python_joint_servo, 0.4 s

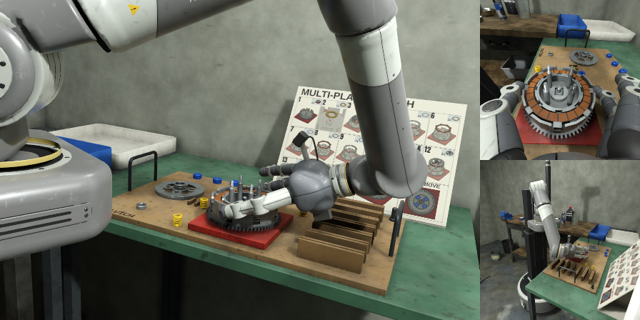R joints 33 58 16 94 1 100 -92, 496 29 72, -36 85 -39, 92 39 0, 129, tips 0 -79 176, 30 106 170, 0 73 178, -30 106 171. Torso joints 782. Camera -69 -545 360, 66 71 -25, 74 -66 7
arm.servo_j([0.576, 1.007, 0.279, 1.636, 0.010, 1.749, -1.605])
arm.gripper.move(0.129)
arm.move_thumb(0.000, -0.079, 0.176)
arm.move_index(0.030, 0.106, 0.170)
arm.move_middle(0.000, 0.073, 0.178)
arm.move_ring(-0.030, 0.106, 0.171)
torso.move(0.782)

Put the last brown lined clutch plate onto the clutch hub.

arm.servo_j([0.576, 1.009, 0.277, 1.636, 0.012, 1.743, -1.603])
arm.gripper.move(0.114)
arm.move_thumb(0.000, -0.078, 0.176)
arm.move_middle(0.000, 0.071, 0.178)
